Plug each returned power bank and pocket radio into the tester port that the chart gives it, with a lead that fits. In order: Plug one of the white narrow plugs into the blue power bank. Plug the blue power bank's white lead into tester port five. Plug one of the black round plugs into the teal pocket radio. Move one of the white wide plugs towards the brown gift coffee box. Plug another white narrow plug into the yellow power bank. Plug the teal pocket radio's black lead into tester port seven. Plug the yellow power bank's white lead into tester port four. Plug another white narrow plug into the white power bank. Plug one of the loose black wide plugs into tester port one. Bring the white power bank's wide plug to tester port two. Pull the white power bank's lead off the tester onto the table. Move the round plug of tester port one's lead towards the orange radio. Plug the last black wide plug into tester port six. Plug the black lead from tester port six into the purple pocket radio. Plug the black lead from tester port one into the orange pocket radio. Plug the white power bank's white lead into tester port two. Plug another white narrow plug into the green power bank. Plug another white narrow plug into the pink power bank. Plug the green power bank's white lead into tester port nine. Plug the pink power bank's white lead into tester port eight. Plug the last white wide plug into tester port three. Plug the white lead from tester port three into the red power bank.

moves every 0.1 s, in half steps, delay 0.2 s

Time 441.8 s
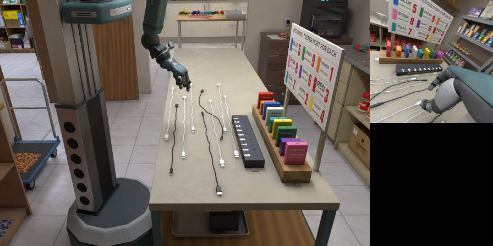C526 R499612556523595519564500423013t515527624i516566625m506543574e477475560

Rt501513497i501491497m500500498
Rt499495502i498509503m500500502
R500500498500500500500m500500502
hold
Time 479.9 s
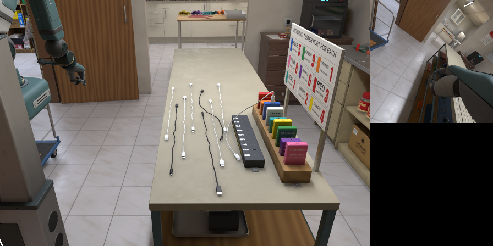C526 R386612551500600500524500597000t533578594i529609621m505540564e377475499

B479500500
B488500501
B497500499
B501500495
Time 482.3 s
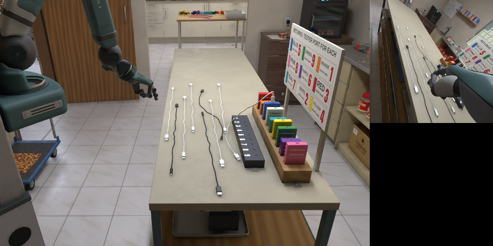C526 R465612513500600500586500552000t533578594i529609621m505540564e425475482

B516499415
R500500498 B516499417
B515499420
B515499422
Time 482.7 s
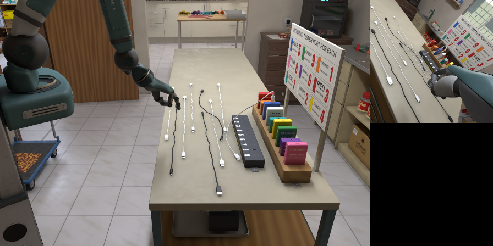C526 R484612493500600500596500529000t533578594i529609621m505540564e437475473

B514499426
B513499430
B512499435
B512499439
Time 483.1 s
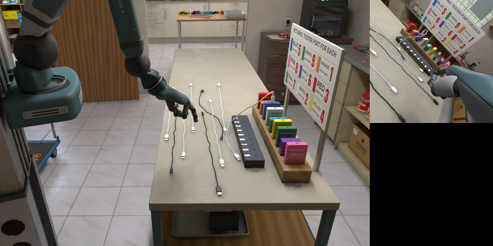C526 R496613471500600500600500506000t533578594i529609621m505540564e445475462

B511499445
R500500500 B510499451
B508499457
B507500463
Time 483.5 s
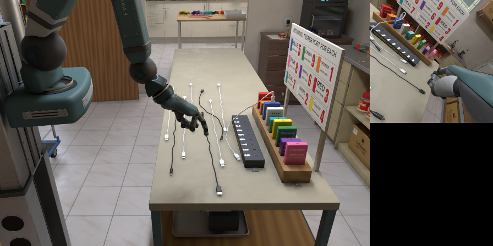C526 R501613452500600500599500488000t533578594i529609621m505540564e450475453

B506500470
R500500500 B505500476
B503500483
R500500502 B502500489
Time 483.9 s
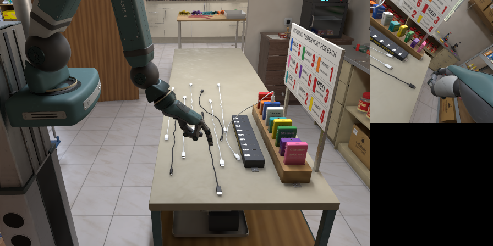C526 R503613441500600500598500478000t533578594i529609621m505540564e452475448

hold
hold
hold
R501498504 B500500500
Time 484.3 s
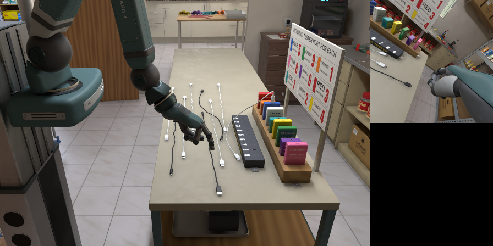C526 R503613438500600500597500475000t533578594i529609621m505540564e452475447

R506488525502494500500
R511476551502488500500
R514474579504482499500
R515478599506478499500
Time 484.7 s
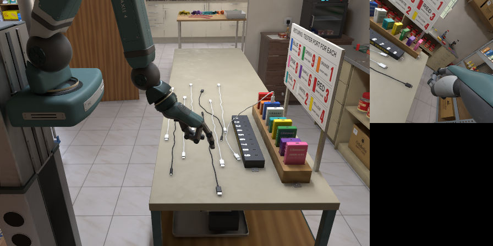C526 R504611441500600501598500478000t533578594i529609621m505540564e450473450

R519484609506476499500
R522486614506476499500
R521488618506476500500
R521490618506478500500
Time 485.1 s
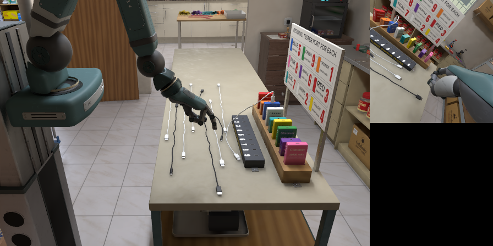C526 R508606461501600504600499494000t533578594i529609621m505540564e448471459

R521494618508478500500
R521496618506480500500
R522496620506480500500
R521500618506482500500
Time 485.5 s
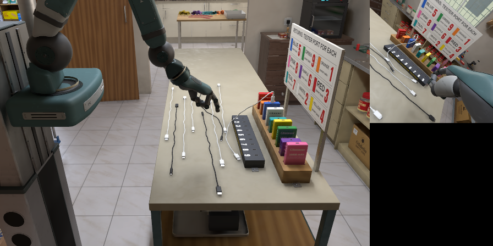C526 R513605485499600508599500511000t533578594i529609621m505540564e449473467

R521510616508484500500
R518524613507486502500
R515550601507490502500
R513574583506492500500
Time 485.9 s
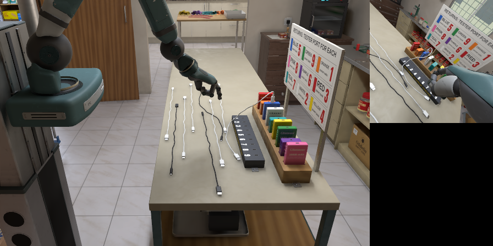C526 R517606509497599512597500524000t533578594i529609621m505540564e454478478

R509594562506496500500
R505604544506500500500
R501606531
R501600522504500501500
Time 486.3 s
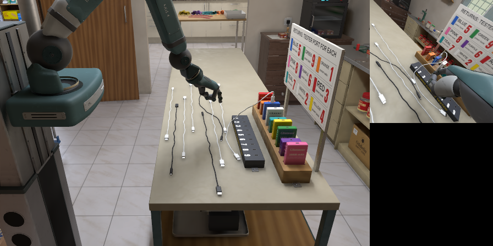C526 R520622525495599515596500528000t533578594i529609621m505540564e466492489

R502582518
R501560512
R500532506502500500500
hold
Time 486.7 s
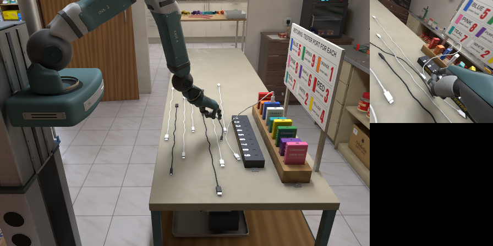C526 R521641530494598517596501528000t533578594i529609621m505540564e474507496

hold
hold
R502526500
R502548500
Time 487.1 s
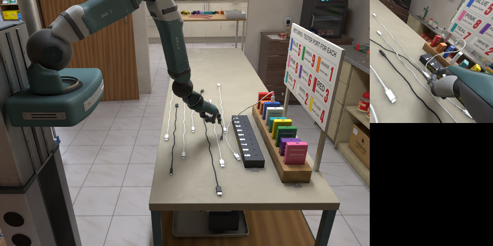C526 R521644530495598518596500528000t533578594i529609621m505540564e475509496

R502546500
R500532498
R500524498
R497522497
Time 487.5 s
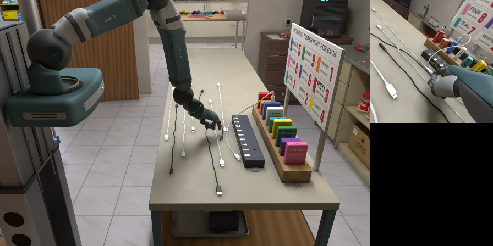C526 R521653530494598518596500528000t533578594i529609621m505540564e478516498

R485514491
R473506484502502500500
R466500478
R466500478500500500500
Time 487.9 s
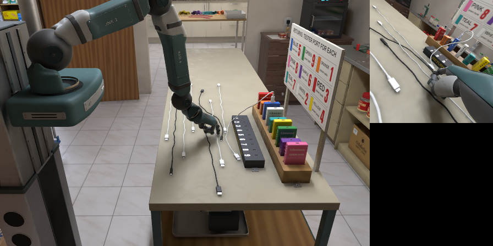C526 R518656528495598518596500528000t533578594i529609621m505540564e478519498

R466500480
R467498482
R473482484
R486468487500502500500
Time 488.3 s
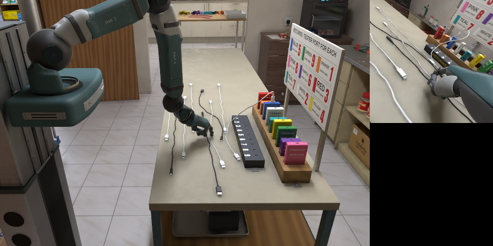C526 R511656524495598518596500528000t533578594i529610621m505540564e478517498

R515472469500508500500
R543482450500516500500
R558492436500520500500
R561496431500520500500
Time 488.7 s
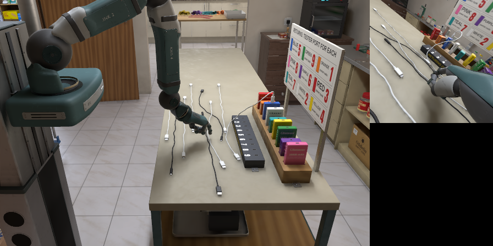C526 R513650517496598519598500522000t533578594i529610621m505540564e478512493

R561500429498520500500
R561500431498518500500
R556502435500516500500
R548504443500514500500
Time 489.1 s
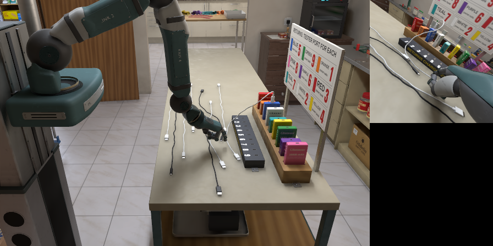C526 R526650503498598519600500507000t533578594i529610621m505540564e483512482

R528512464500510500500
R513522484
R504524493
R500522494
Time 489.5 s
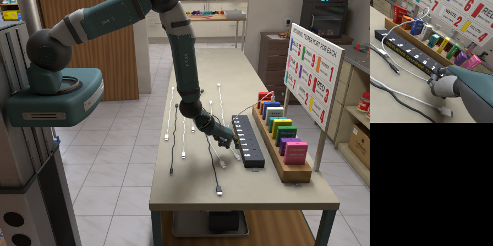C526 R533653496499598519600501500000t533578594i529610621m505540564e486516477

R498514482500504498500
R494506468500506500500
R484502467500506500500
R475496475
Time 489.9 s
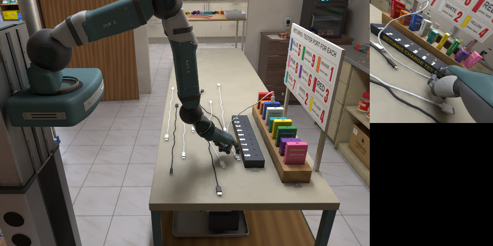C526 R532656492500598519600500498000t533578594i529610621m505540564e487518475

R476480485500502500500
R482462494
R493450498
R502448500
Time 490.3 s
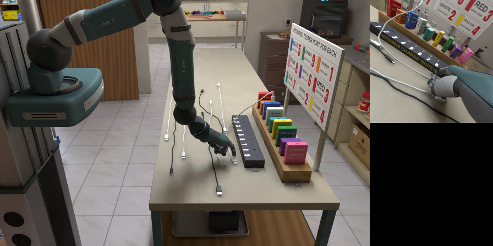C526 R528652489501598519600500496000t533578594i529610621m505540564e486514473

R502466501
hold
hold
hold
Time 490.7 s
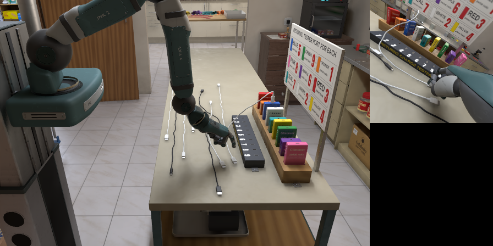C526 R528645489501598519600500496000t533578594i529610621m505540564e483507473

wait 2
Rt500494508i498500501m500500501
Rt497473524i494499502m500501503
Rt490436531i491497502m501501505
Rt487426521i492496502m501502508
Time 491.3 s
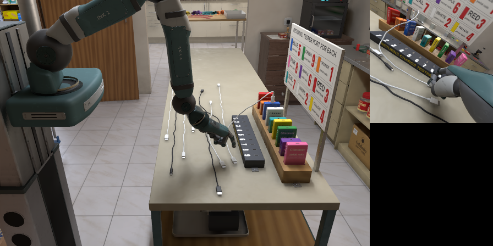C526 R528645489501598519600500496000t533574599i527610622m505540564e483507473

Rt486442506i493497501m501502507
Rt490466496m500502505
Rt495484496
hold
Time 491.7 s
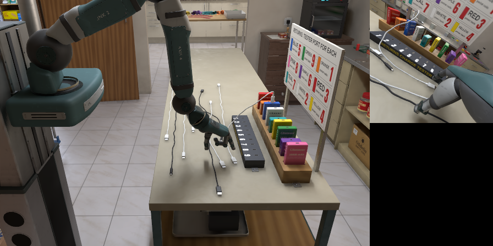C526 R528645489501598519600500496061t519499626i517607624m507542573e483507473

R504498499498498499500t499507501i499494502
R521492501487484497500t499511501i499488502
R540484502476470496500t500514500i500488501
R548482502470462495500t500511500i500489500
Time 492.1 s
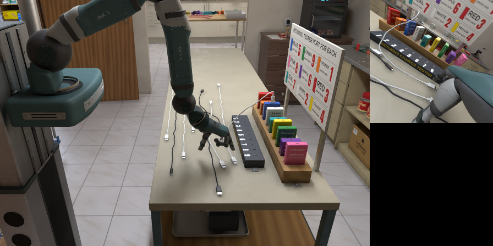C526 R529644488501598517600499498064t515493624i515602625m506543574e482507473

R548482502470460495500t500511500i500490500
R546482503470462495500t500513500i500489500
R542482502474464496500t500512500i500489500
R525488502483478496500t500510500i500489500
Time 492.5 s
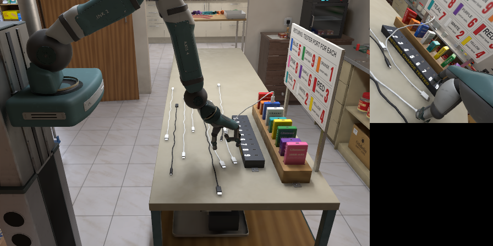C526 R539641488503600496597499526041t515508625i515586626m506543574e482505473

Rt500509500i500488500
R500500500500500500500t500508500i500494500
R500500500t500502500i500494500
Rt500503500
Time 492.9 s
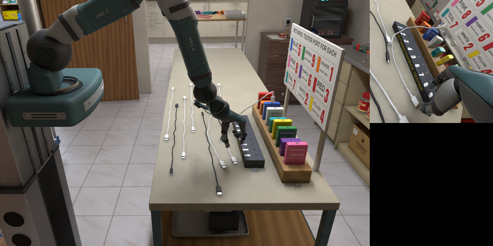C526 R544639488506599487592500539021t515521625i515572626m506543574e481505473

Rt500503499i500495499
R500504500t500503500i500498500
R498522499
R498542499502502500500
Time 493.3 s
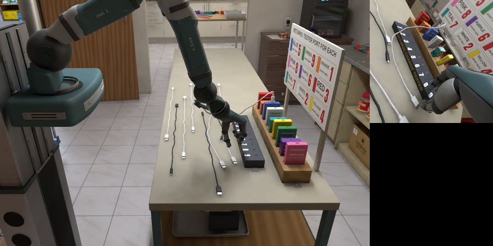C526 R544639488505599487592500539014t515526624i515567625m506543574e482505473

R498552499
R498550500
R496542499500502500500
R494532500
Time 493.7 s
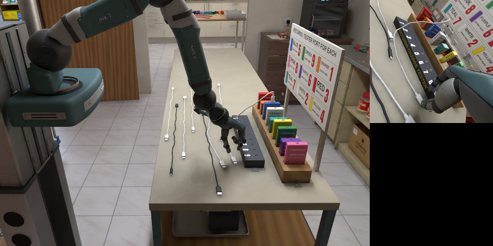C526 R543648488505599487593500538014t515526625i515567626m506543574e486514474

R494522500
R494516500500500500500
R496508499
hold
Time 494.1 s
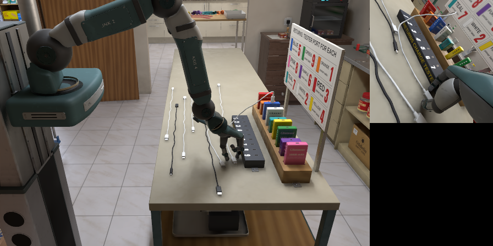C526 R542654488505599488593500537014t515526625i515567626m506543574e487518474

hold
Rt500505500i500493500
hold
Rt500505500i500492500
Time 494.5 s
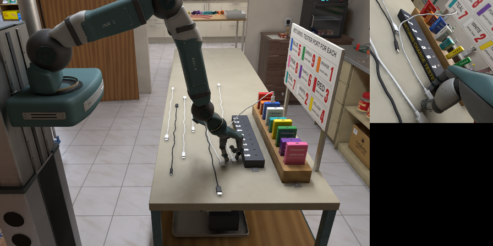C526 R542654488506599488593499537012t515527625i515567626m506543574e487518474

Rt500505500i501491499
Rt500505500i501490499
Rt500501500i501494499
Rt500505498i501492497m500500499
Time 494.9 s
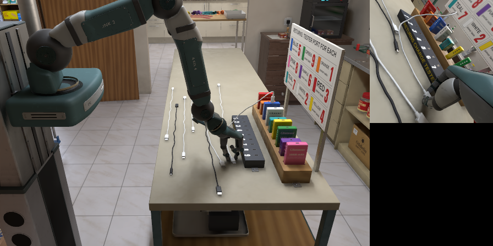C526 R542654488506599488593499537004t515533625i515561627m506543574e487518474

Rt501506498i502491497m500500497
Rt501508498i502491498
Rm500500497
Rm500500497
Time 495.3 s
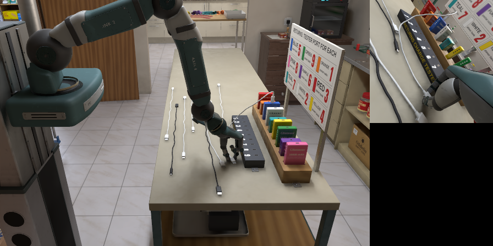C526 R542654488506599488593499537004t515532625i516559626m506543572e487518474

hold
R496506499498498500500m500500497
R492506502489484497500
R486506503479470491500
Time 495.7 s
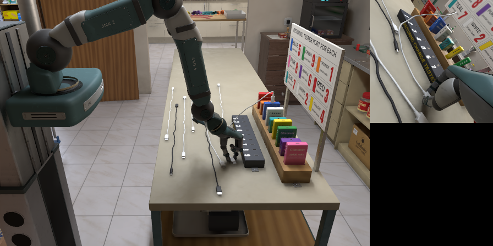C526 R542654488506599488593499538004t515533625i516559627m506543569e487518474

R484508504474464488500
R486508503474462486500
R486508503473464484500
R488510503474464480500
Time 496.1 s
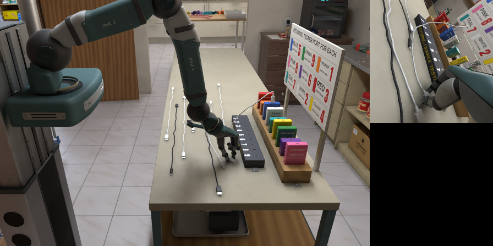C526 R540654488520595475581499559004t515533625i516560627m506543567e487518476

R488510501474466478500
R488510501475468475500
R490512500475470473500
R490514500476472469500
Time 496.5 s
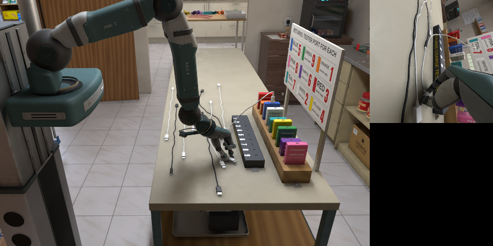C526 R539654488543583466563499577004t515533625i516560627m506543567e488521478

R492514500477476467500
R492514500478480468500
R494512500485488481500t502507498i501492497m500501499
R498508499494496493500
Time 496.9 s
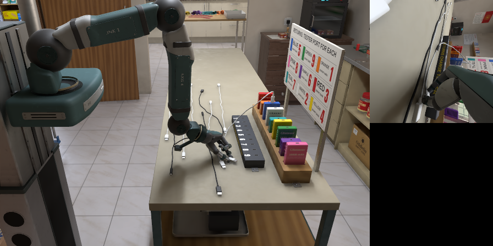C526 R539655489568564463548499588004t515533625i516559627m506543567e489530481

hold
R498506499
hold
hold
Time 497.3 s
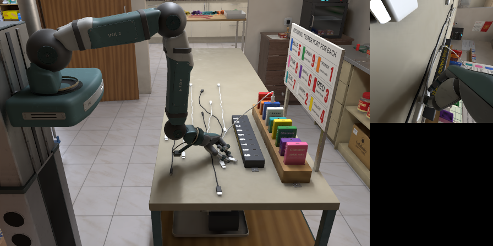C526 R539655489571560463546499589004t515533625i515560626m506544566e490532481

hold
hold
Rt503509498i502490498
Rt503514496i502485495
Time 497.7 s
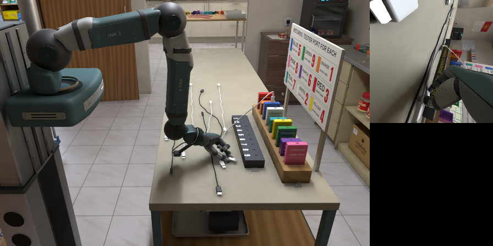C526 R539655489571560463546499589004t515533624i515560626m506544566e490532481

Rt504518494i503481493m500500498
R500500500501500504500
R502470500507506513500m500500497
R504432501516514521500
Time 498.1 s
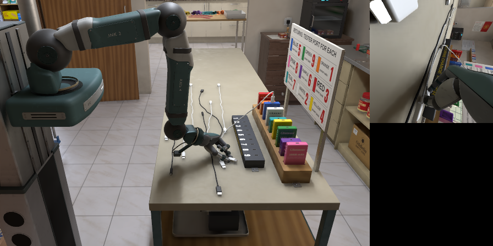C526 R539655489570561463547499588003t515534624i516559626m506545565e490532481

R510402506526520522500
R513390509534526520500
R517386512537528516500
R520384514538528513500
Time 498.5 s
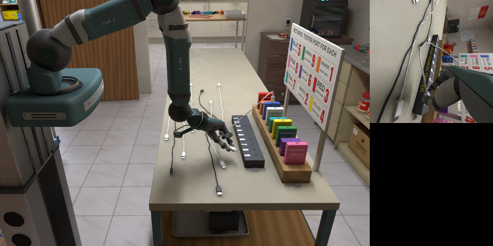C526 R540637490555577467559492580003t517533625i516559626m507545563e483509478

R521386517540530513500
R524394523541530515500
R533410533541530515500
R545428547543528514500
